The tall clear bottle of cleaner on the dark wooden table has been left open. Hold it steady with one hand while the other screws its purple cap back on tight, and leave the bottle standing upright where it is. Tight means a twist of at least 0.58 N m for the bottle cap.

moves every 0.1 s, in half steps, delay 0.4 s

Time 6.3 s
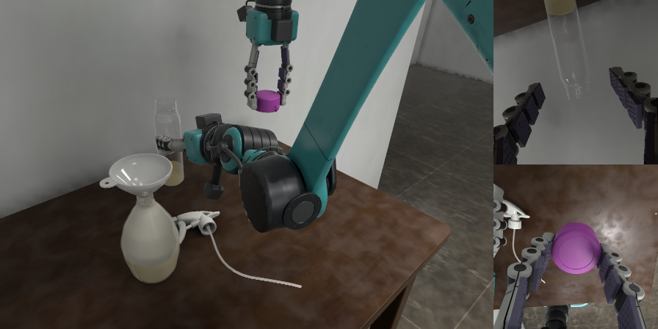C532 R512565427500600499591501541051e582477349 L470591417452531582414501449080e523496315

hold
hold
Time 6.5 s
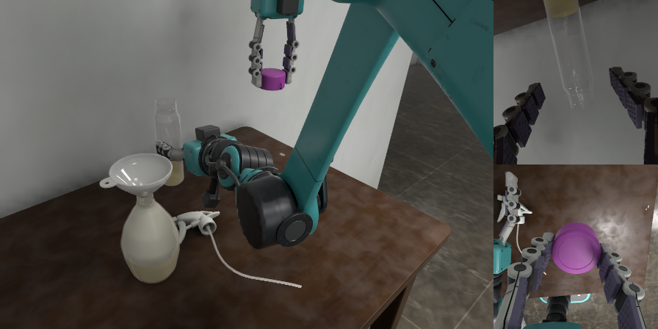C532 R514557428500600499591501541051e583475347 L469596420452527583413500450080e522502318

hold
L494496509
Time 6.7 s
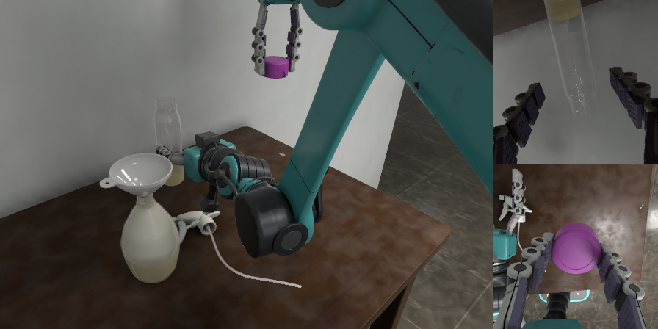C532 R514554428500600500591500540051e584474347 L469597421452526584413500450080e521504319

L486496523
L473496544
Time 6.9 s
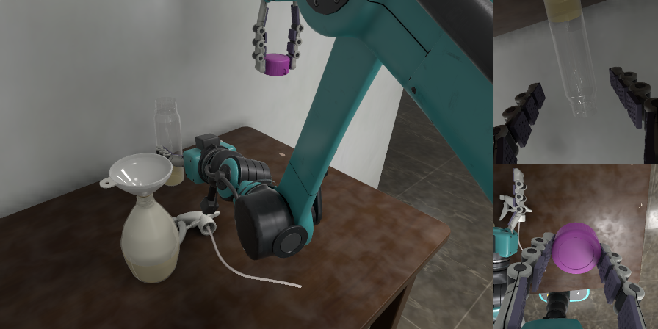C532 R514553428500600500591500540051e584474347 L469598421452525584413500450080e521504319

L463496562499500499500
L459496572
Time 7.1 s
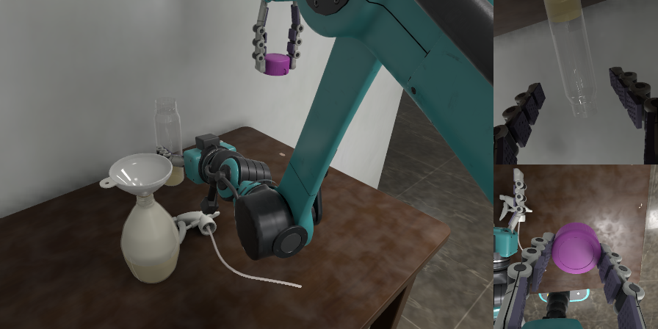C532 R514553428500600500591500540051e584474347 L469598421452525584413500450080e521504319

L459496572
R500496497 L466496560
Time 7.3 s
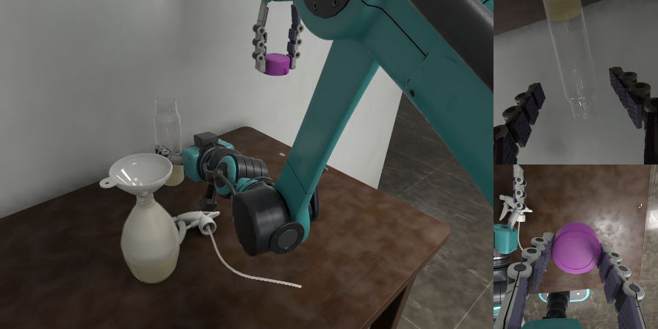C532 R514553428500600500591500540051e584474347 L467598425452525584413500450080e521505320

L475496543
L485496524
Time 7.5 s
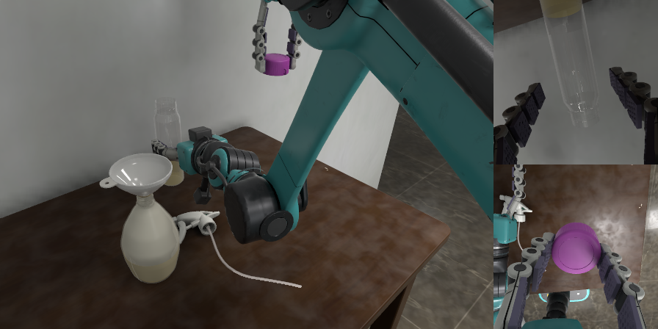C532 R514553428500600500591500540051e584474347 L464598431452526584413500450080e520507320

L492496511
hold
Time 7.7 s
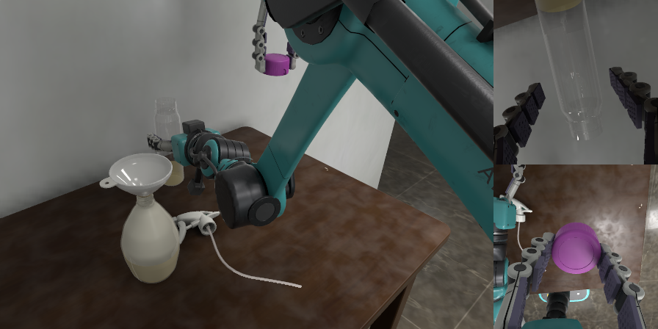C532 R514553428500600500591500540051e584474347 L460598437452526584413500450080e519510321

hold
hold
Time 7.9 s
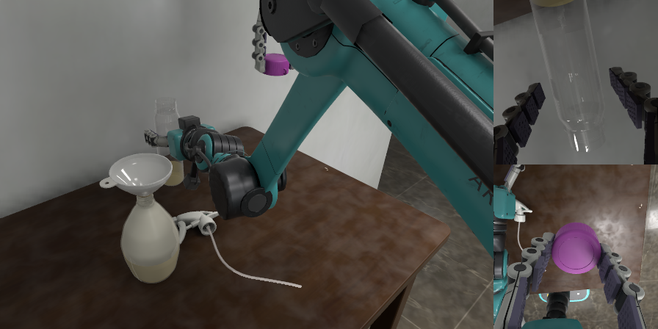C532 R514553428500600500591500540051e584474347 L459598440452526584413500450080e519512322

L501496499500500500460
L501496499500500500460
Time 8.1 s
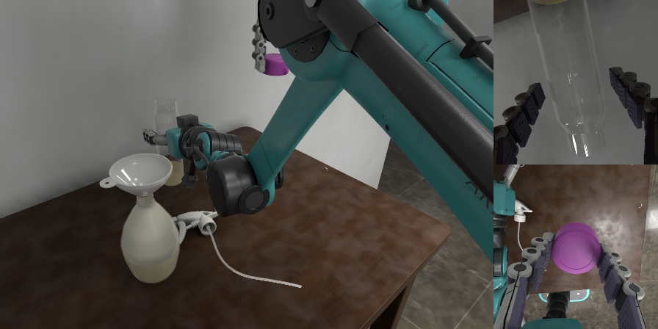C532 R514553428500600500591500540051e584474347 L458598441452526584413500450080e519513322

L501496499500500500460
L500496497500500500460
L500496497500500500490
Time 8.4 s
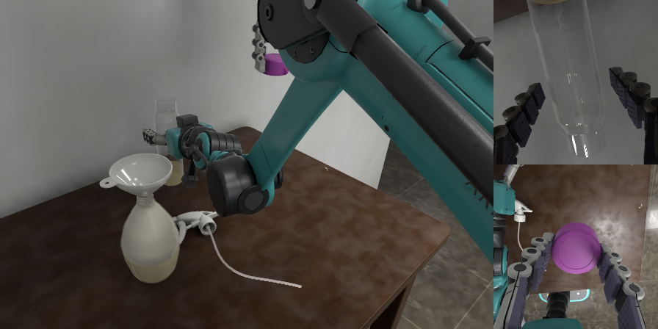C532 R514553428500600500591500540051e584474347 L458598441452526584413500450080e519513322

L500496497500500500490
L503490497500500500490
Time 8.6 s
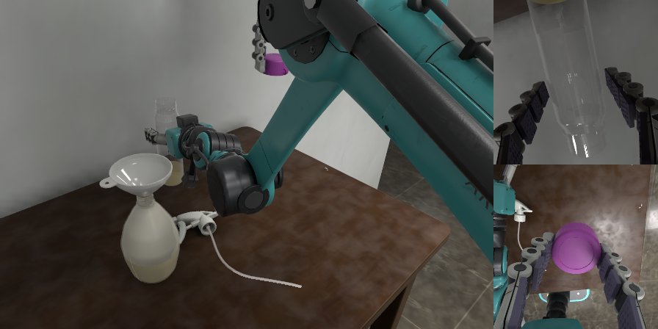C532 R514553428500600500591500540051e584474347 L458598441452526584413500450055e519513322

L506482494500500500490
L510464493
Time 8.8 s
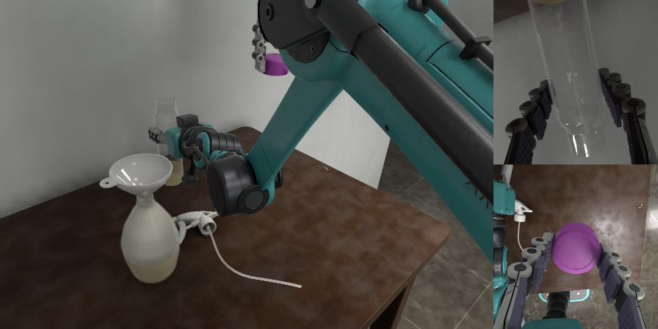C532 R514553428500600500591500540051e584474347 L458598441452526584413500450053e519513322

L517446489
R499496496 L528434483
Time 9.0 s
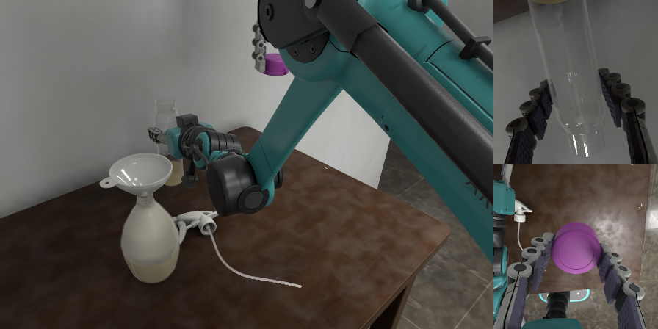C532 R514553428500600500591500540051e584474347 L458598441452526584413500450053e519512322

R496496496499500499500 L544434476
R482498493496498499500 L564448464
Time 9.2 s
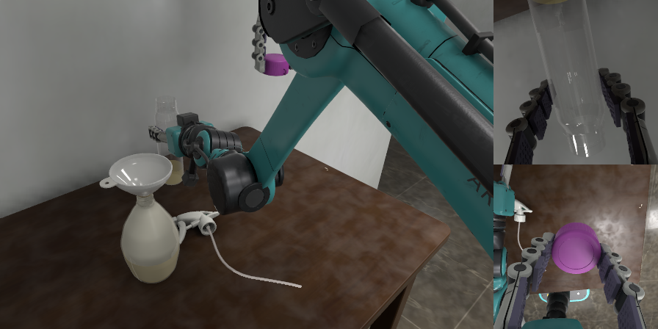C532 R514553428500600500591500540051e584474347 L459596440452527584413500450053e519510321

R463500489490494496500 L586466453
R441502486487490493500 L603484445
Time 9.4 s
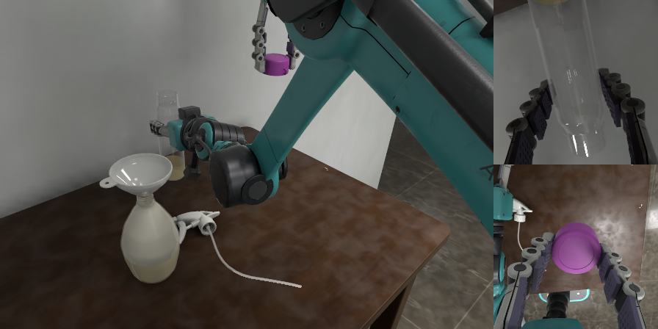C532 R514553428500600500591500540051e584474347 L461591439452527584413500450053e521505320

R422504482483486492500 L609496442
R416510479483486492500 L603504445
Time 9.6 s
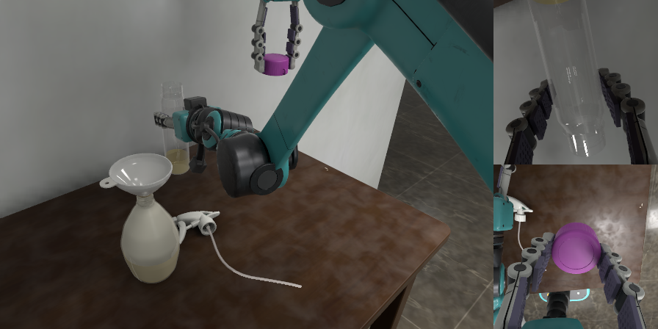C532 R513553428500600499591500541051e583475348 L465586437452527583413500450053e523500318

R424518480487488493500 L592506450
R441526483490492496500 L572506462
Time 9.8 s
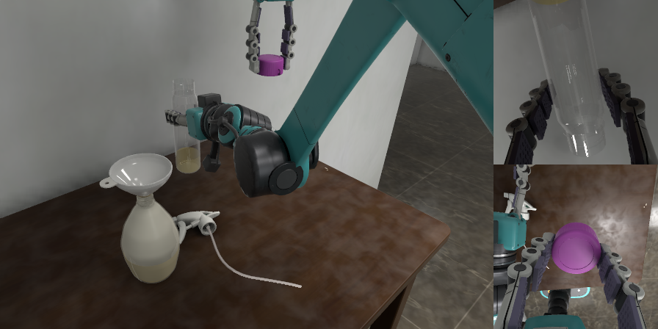C532 R509554427502600495590500543051e579479350 L474584432452526584413500450053e527495317

R462530487 L549502473
R477526492 L527500484
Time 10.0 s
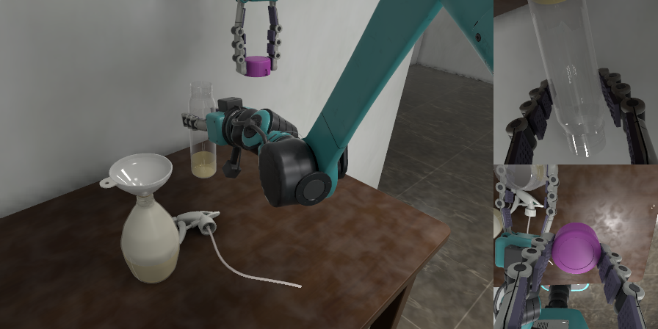C532 R501554426506599490588500547051e573487354 L483585427452526584413500450053e532493316

R489516494
R494506494
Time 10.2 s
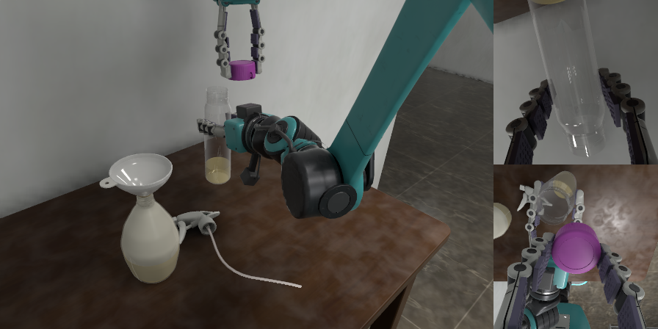C532 R496557424508599487587500550051e567495357 L490585424452526584413500450053e535492316

hold
R500498497
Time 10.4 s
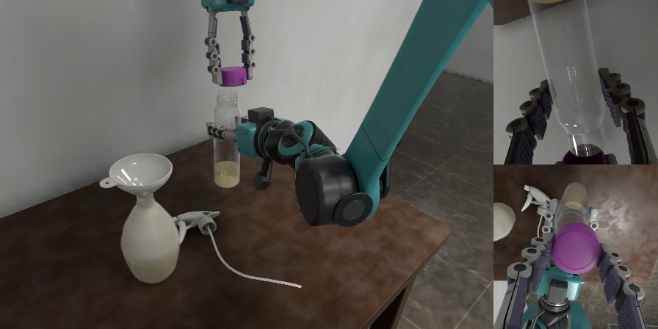C532 R493560424508599486587500550051e565498358 L493586422452526584413500450053e536491316

hold
hold
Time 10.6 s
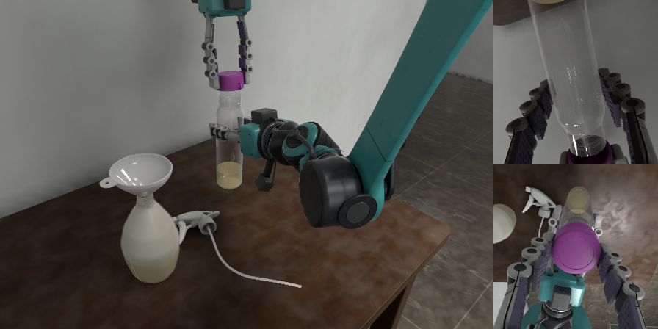C532 R492561423508599486587500550051e565499358 L493586422452526584413500450053e537491317

R501500499
R504504499
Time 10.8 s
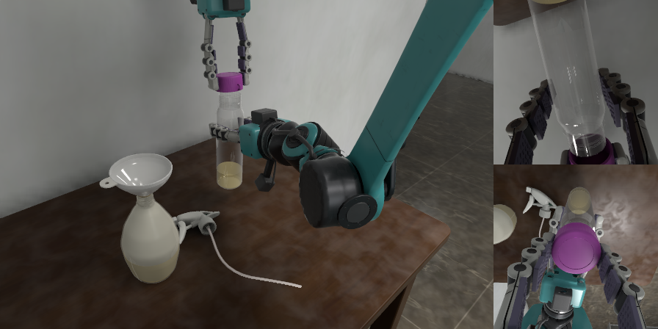C532 R492561423508599486587500550051e565499358 L493586422452526584413500450053e537491317

R504508499
R504508499
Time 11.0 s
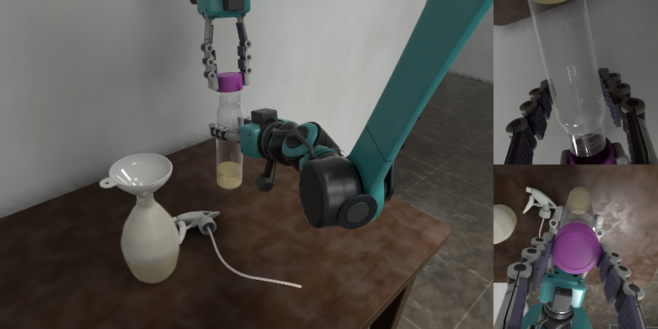C532 R492561423508599486587500550051e565499358 L493586422452526584413500450053e537491317

R501506496
R503504492
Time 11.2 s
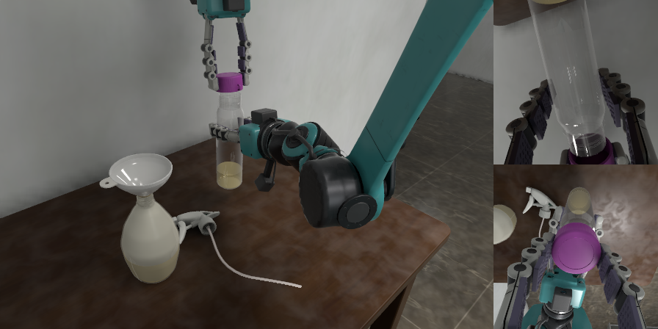C532 R492561424508599486587500550051e565499358 L493586422452526584413500450053e537491317

R504502487504500501500
R506504489511500506500
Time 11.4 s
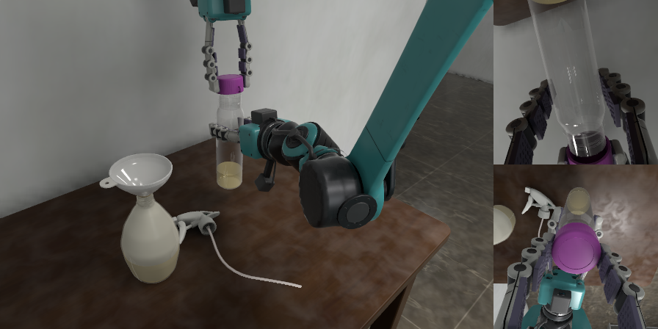C532 R493562424508599486587500550051e565499358 L493586422452526584413500450053e537491317

R504504490517500508500
R504508493517500508500
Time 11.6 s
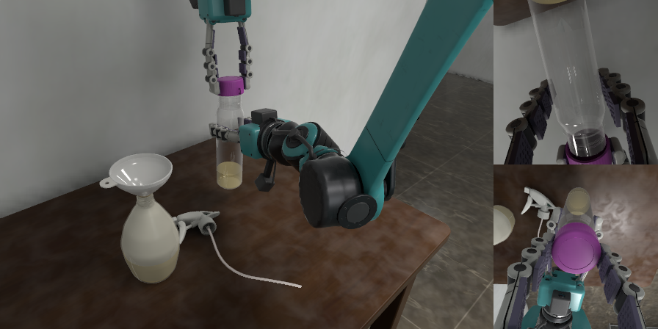C532 R493563423508599486587500550051e565498357 L493586422452526584413500450053e537491317

R503510494516500507500 L501496499500500500500
R501512499511500506500
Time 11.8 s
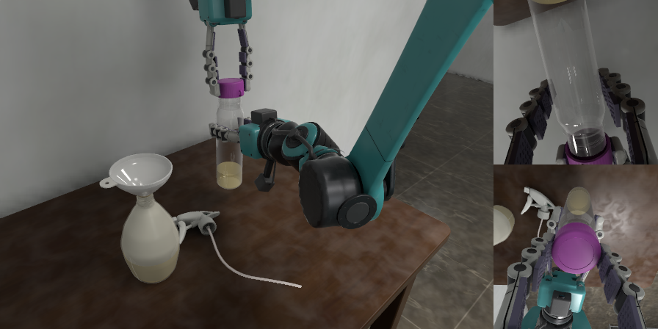C532 R493564423507599488587500550051e567494356 L493586422452526584413500450053e537492317

R500510497
R500510497
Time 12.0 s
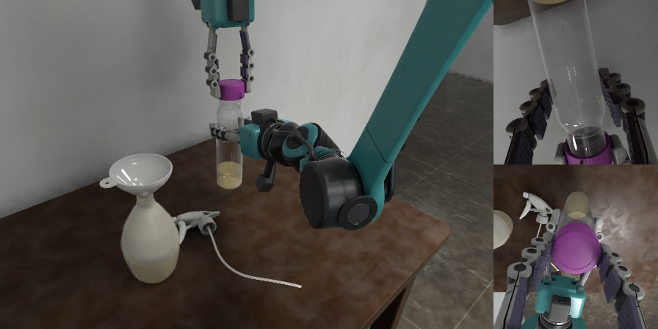C532 R493565422504600494587500550051e569489353 L493586422452526584413500450053e537492317

R500508497 L500496497
hold
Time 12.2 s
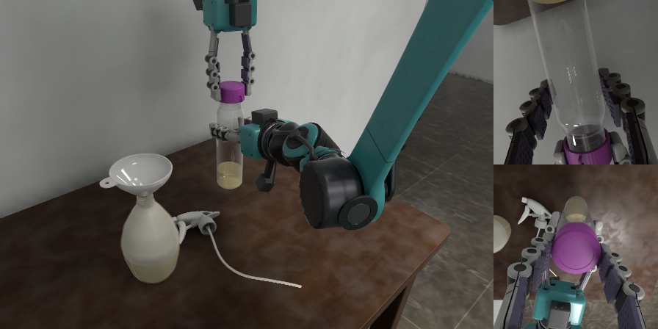C532 R494566422502600498587499550051e570487351 L493586422452526584413500450053e537492317

hold
R500498497501524499500
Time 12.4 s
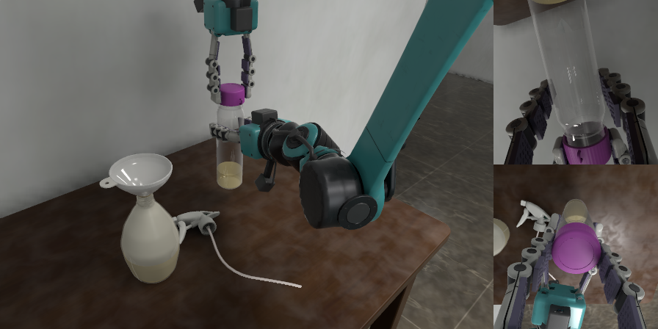C532 R493567422501600499587499550051e571486351 L493586422452526584413500450053e537492317

R500498497501550499500
R500500497501590499500
